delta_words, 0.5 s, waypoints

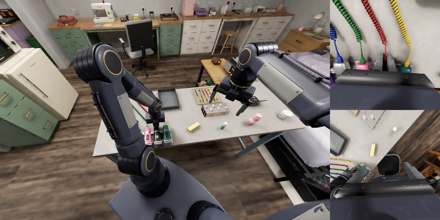R 261 382 319, 0 100 0, 80 0 -60, 110. L -59 659 379, 0 100 0, 99 1 13, 11. Camera 1478, 0 79 61, 100 0 0

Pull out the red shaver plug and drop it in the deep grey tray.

R down 1 away 1 tipaway 0 L left 4 up 4 away 31 tipaway 0 close 3
